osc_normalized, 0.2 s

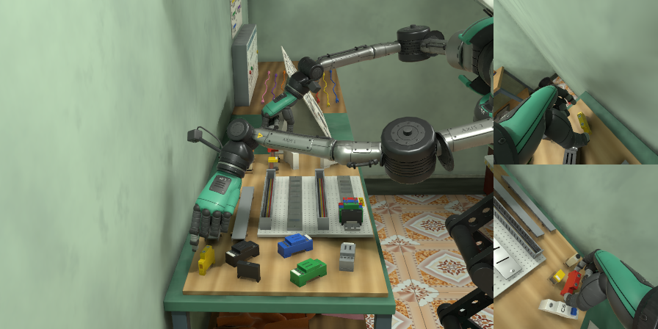R 598 -311 104, 1 0 -100, 96 27 1, 31, tips 15 15 124, 15 78 125, 7 44 67, -10 40 59, -21 41 54. L 727 227 90, 20 -6 -98, -29 -96 0, 43, tips 15 -7 124, 15 -87 126, 6 -43 75, -10 -40 66, -22 -39 60. Base. Camera 529 1253 664, 9 -92 -38, -100 -8 -5

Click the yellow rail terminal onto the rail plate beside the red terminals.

[-0.142, 0.229, 0.035, 0.002, 0.006, -0.045, 0.66, 0.000, 0.000, 0.000, 0.000, 0.000, 0.000, 0.000, 0.000, -0.011, 0.001, 0.007, -0.010, 0.001, -0.001, -0.009, 0.000, 0.000, 0.000, 0.000, 0.000, 0.000, 0.09, 0.000, 0.000, 0.000, 0.000, 0.000, 0.000, 0.000, 0.000, 0.000, 0.000, 0.000, 0.000, 0.000, 0.000, 0.000, 0.000, 0.000, 0.000]
